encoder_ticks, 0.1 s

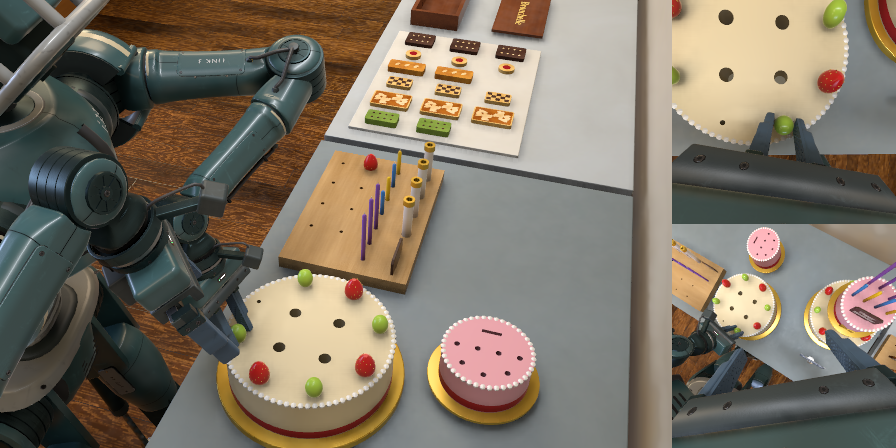R joints 124 72 -77 129 -64 96 -146, 327 -236 1250, 36 21 -91, 51 -86 0, 110. L joints 95 10 -109 131 -120 77 -76, 294 -20 961, 33 -14 -93, -39 -92 0, 28. Torso joints 452. Base. Camera 504 -745 1822, -6 75 -66, 100 9 0
3462,2870,1177,3520,1318,3144,381,110,3129,2161,804,3536,686,2922,1181,28,452,0,0,2048

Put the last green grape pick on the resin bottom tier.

3462,2870,1177,3520,1318,3144,381,110,3129,2161,804,3536,686,2922,1181,39,452,0,0,2048
